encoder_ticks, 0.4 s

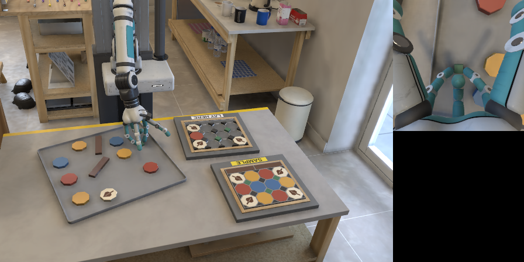R joints 6 10 135 33 21 80, 498 1 30, 30 16 -94, -39 -88 -27, 89, tips 0 -119 127, 111 -36 130, 11 15 146, 12 -17 93, -18 -6 147. Torso joints 511. Base. Camera 1738 -170 969, -78 25 -58, 27 96 6
2119,2167,3584,2421,2285,2959,89,0,-119,127,111,-36,130,11,15,146,12,-17,93,-18,-6,147,511,0,0,2048

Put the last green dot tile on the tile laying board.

2119,2167,3584,2421,2285,2959,86,0,-118,127,112,-36,129,8,11,146,12,-17,93,-14,-5,147,511,0,0,2048
